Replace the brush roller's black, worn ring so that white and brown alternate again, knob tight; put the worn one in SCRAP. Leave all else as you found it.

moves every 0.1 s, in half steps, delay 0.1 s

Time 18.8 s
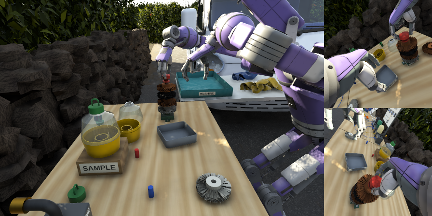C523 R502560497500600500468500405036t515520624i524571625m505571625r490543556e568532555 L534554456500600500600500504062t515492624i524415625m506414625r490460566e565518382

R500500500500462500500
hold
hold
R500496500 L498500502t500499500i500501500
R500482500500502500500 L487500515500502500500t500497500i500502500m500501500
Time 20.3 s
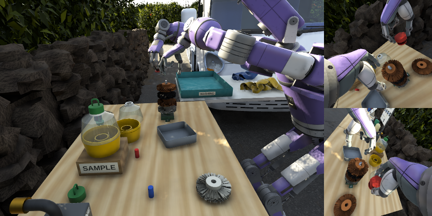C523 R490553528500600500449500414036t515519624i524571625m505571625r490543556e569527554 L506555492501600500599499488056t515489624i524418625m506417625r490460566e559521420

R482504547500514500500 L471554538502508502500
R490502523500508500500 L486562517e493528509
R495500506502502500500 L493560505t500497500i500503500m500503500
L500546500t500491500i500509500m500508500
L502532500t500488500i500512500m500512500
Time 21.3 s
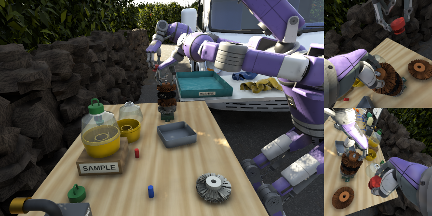C523 R488554534500600500444500417036t515519624i524571625m505571625r490543556e568527553 L502570497500600501599500484037t515479624i524427625m506427625r490460565e557529424

Lt504462485r500500497
Lt505460484i497524493m500522492r500500497
Lr500500497
L498506500r500500497
L498488500
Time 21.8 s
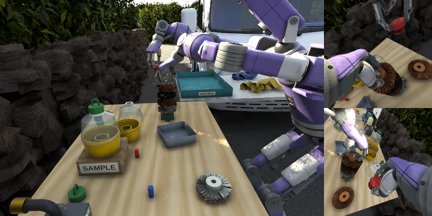C523 R488553534500600500444500417036t515519624i524571625m505571625r490543556e568527553 L502570497500600501599500484035t515478624i524428625m506428625r490460560e557529423

L500468500m500520492r500499497
Rt503542484 L500444500
L500430500
L502426500t504460484i498523493m499519493r500499499
L504428498e517450512
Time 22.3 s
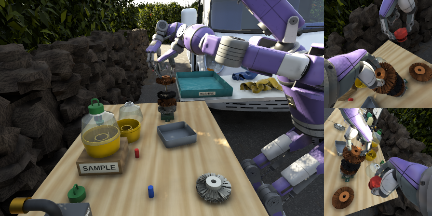C523 R488554534500600500444500417036t514519624i524571625m505571625r490543556e568527553 L502556497500600500599500484035t515478624i523428625m506428625r490459557e559523426

L513446491500498500500e516448495
L528466482500496500500t503461485i497522494r500499499e510460477
L548504474500494500500e496490453
L563538465500494500500e488512435
L570560460500494500500t503462485
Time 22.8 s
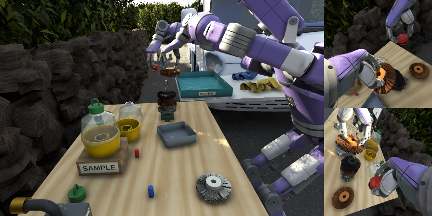C523 R488554535500600500444500417036t514519624i524571625m505571625r490543556e568527553 L511552492499600500599501488035t515478624i524428625m505428625r490457556e560517418

L572566458500494498500
L574570460498494498500t503463486i498521494m501518494
L570576462498492498500
L563584465500492500500e495526463
L553588470500492498500t503464487i496520494m500518493
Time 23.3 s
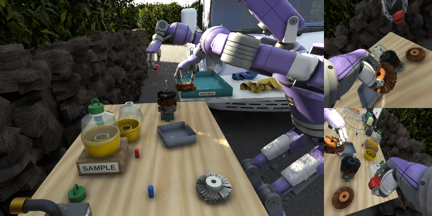C523 R488554535500600500444500417036t514519624i524571625m505571625r490543556e568527553 L529571482499600500600501494035t514478624i525428625m506428625r490457556e558523404

L542596478500494498500
L527600486500494498500t504465487
L517606491498492498500e489556507
L508602497498492498500e491552511
L504582498e495540514
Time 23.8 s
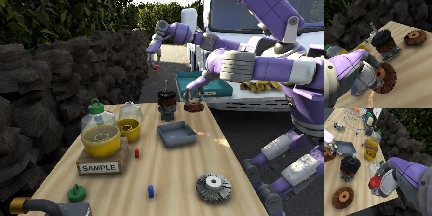C523 R488554535500600500444500417036t514519624i524571625m505571625r490543556e568527553 L536597478500600500600500500035t514478624i524428625m506428625r490457556e556536403

L502558500500498500500t503472491i498516496m500514495
L502540500t501490498i499505499m500505499
L500528500t500501500i500499500m500499500
L498514500t500501500i500498500
Lt500501500i500498500m500498500
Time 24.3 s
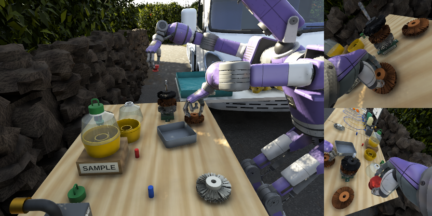C523 R488554535500600500444500417036t514519624i524571625m505571625r490543556e568527553 L536607478500600500600500501039t514481624i524426626m506426625r490457556e555542405

Lt500501500i500498500m500498500
Lt500506500i500495500m500494500r500501502
Lt501510500i500490500m500490500r500501505
Lt501508500i500492500m500493500r500501505
Lt501503500i499497500m500497500r500501506
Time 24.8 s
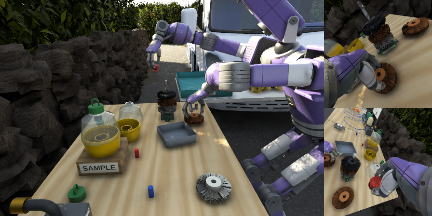C523 R488554535500600500444500417036t514519624i524571625m505571625r490543556e568527553 L536607478500600500600500501057t515489624i524417626m506417625r490458560e555542405

L500494500r500501505
Rt505542483i496476492 L500476500r500501504
L498454500
L492426505500504502500r500500501e504454496
Re500508500 L481408512500506500500r500500501e504444498
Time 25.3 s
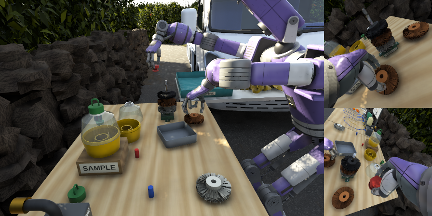C523 R488554534500600500444500417036t514519624i522571625m505571625r490543556e568527553 L535598478500600500600500500057t515490624i523417626m506417625r490460565e555537404

Re500508500 L464400521500508500500e508446505
L452404526500508500500e507454513
L445402529500508500500
L445408531500508500500
L441408533502508500500
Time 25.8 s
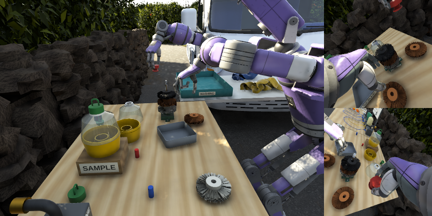C523 R488554534500600500444500417036t514519624i522571625m505571625r490543556e568528553 L523573485500600500600500493057t515489624i523417626m506417625r490460566e557525408

L439416535500508500500
L430420538500508502500
L430434538500508502500
L437460533502506502500e509486557
L452494526502504502500
